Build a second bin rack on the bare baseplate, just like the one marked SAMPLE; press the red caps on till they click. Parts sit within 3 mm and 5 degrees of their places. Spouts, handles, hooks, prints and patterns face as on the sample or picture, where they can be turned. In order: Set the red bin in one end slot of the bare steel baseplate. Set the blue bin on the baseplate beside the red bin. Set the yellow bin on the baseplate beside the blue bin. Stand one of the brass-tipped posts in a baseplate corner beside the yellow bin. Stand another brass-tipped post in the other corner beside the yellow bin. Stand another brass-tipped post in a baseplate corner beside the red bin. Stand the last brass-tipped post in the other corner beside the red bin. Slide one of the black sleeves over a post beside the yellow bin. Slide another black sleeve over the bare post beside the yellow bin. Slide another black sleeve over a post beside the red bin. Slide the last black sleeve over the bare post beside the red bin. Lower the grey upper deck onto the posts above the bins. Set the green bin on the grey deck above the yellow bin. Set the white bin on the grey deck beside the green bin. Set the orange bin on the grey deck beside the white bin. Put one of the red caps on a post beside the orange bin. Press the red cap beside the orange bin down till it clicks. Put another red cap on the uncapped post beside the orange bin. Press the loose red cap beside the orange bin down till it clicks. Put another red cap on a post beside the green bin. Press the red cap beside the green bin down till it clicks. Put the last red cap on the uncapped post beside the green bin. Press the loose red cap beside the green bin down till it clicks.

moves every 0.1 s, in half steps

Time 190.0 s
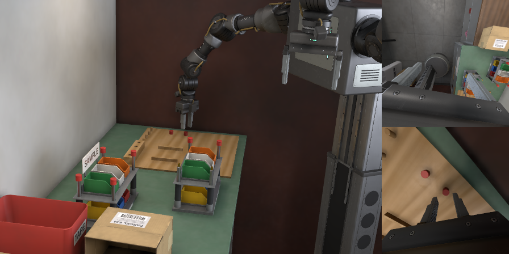C519 R504702820500600499568500573036e539581806 L576581557500600500405500533110e634503536

hold
R500500500
hold
hold
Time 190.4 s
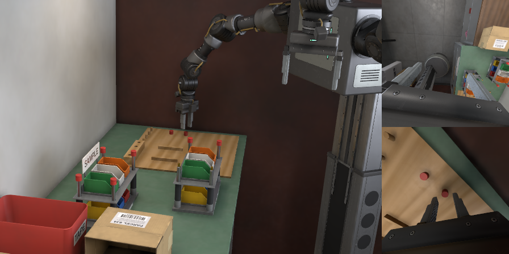C519 R504703820500600500568500573036e539582806 L576581557500600500405500533110e634503536

R500518500
R499536498
R499544498
R499538498502500499500
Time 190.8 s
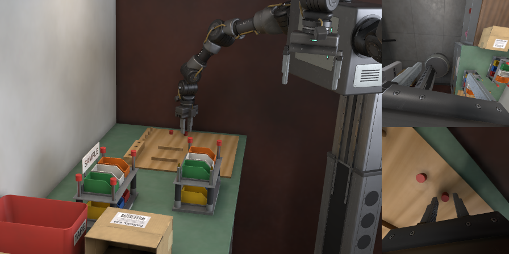C519 R504709820500600500568500573036e538587803 L576581557500600500405500533110e634503536

R500522500
hold
hold
R500500500500500500464
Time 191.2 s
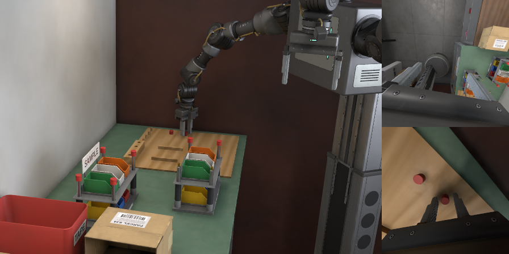C519 R504711820501600500568499573036e537590801 L576581557500600500405500533110e634503536

R499500498
hold
hold
hold
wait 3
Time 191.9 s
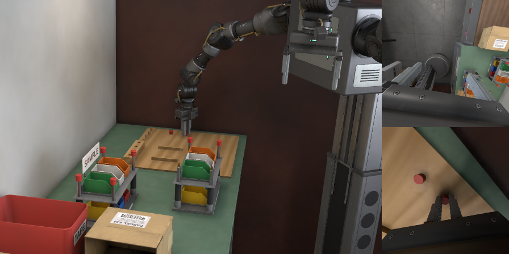C519 R504711820501600500568499573018e537590801 L576581557500600500405500533110e634503536

R500478500
R501456497e505450521
R503428483500496500500e516428537
R507416461500492500500
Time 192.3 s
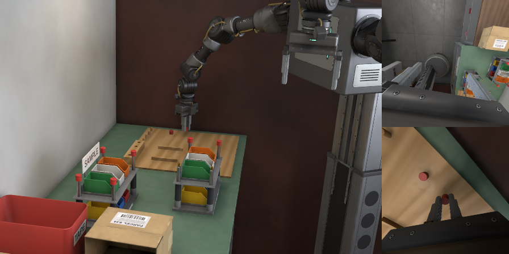C519 R504703819500600500568499574018e538582805 L576581557500600500405500533110e634503536

R513422430500486500500
R514442405499480498500
R515462385499476498500
R514474383499476498500
